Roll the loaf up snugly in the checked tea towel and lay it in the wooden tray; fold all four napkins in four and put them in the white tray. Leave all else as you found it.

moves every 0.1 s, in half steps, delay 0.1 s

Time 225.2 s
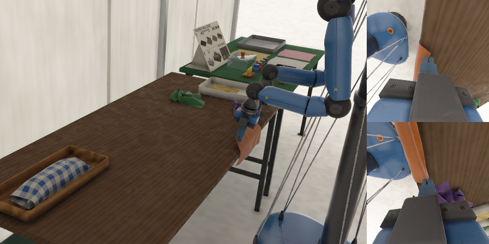C523 R596694734486599506411485542002e681637741 L571697673487599506410486542002e648636635

R444514526494500489500 L447508523493500488500
R444514526496500488500 L446508524495500486500
R442512527495500486500 L446508524496500488500
R442510527495500486500 L444508523494500489500
R444510526496500488500 L444508523493500488500
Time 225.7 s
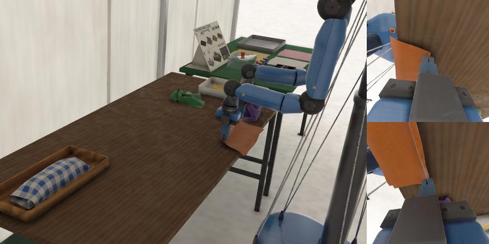C523 R580698741498600500410498543002e659635741 L556700680499600501410498543002e627637645

R447510523494500489500 L446508524493500488500
R452510522494500489500 L452508522494500489500
R459510522496500488500 L459508519496500488500
R467510516497500490500 L465508514496500488500
R474508512497500492500 L473508511495500491500
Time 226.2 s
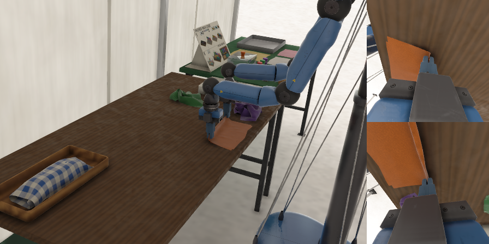C523 R567701747510599495410511542002e638628744 L543702686511599496410512542002e606631655

R480508510497500492500 L481508508495500494500
R486508508497500492500 L485506507496500495500
R494504505 L491502505499500496500
hold
hold
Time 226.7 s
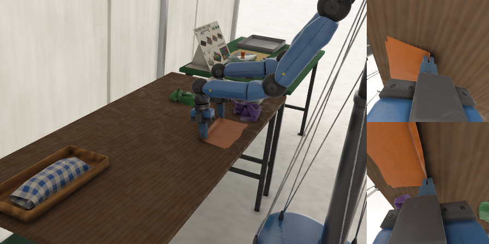C523 R563703749515599492411517542002e630624745 L538704688517598493411518542002e599628658

hold
R492500503500500500512 L494500502498500501512
R485500507499500498526 L486500505498500501526
R483498511 L483498508
R486498508500500500540 L485498507502500499532
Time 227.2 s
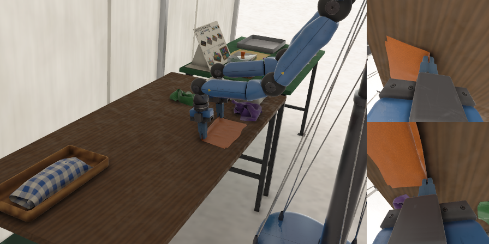C523 R561703750516598492411518542002e627621746 L537704688516598493411518542017e597626660

R488496504 L489498506
R492494503 L491494505500500500500
R492482503 L492482503
R494468502 L492466503
R496456501 L494454505
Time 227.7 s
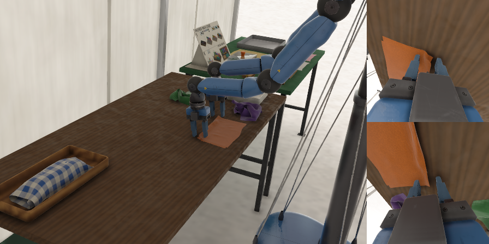C523 R558700751515598492411517542042e625620747 L533701690517598493411518542042e594625661

R498450501502502499500 L497450502500502500500
R499454498504514502500 L503454500502514506500
R500462497506526508500 L509462498506528511500
R501466494507532509500 L520466497508532514500
R501468492506534508500 L530466497508532514500
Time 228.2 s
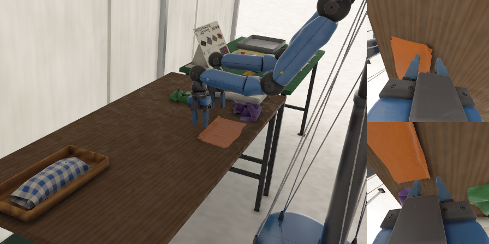C523 R557689751511599494417512554042e631624745 L534689690510599494417511554042e602629658

R501470492506534508500 L539468495508534514500
R501472489508532507500 L546472494508534514500
R503474485508532507500 L555474493508532514500
R503478485506530508500 L557478492507530512500
R504486492505518506500 L538486493503518508500
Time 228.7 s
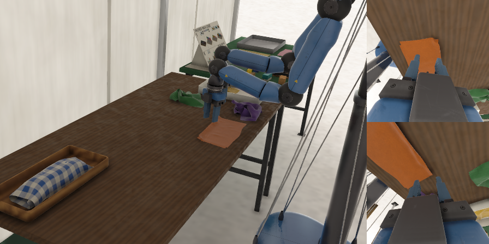C523 R557681748502600498438502578042e636627743 L546681689495600501437496578042e621636649

hold
hold
hold
hold
hold
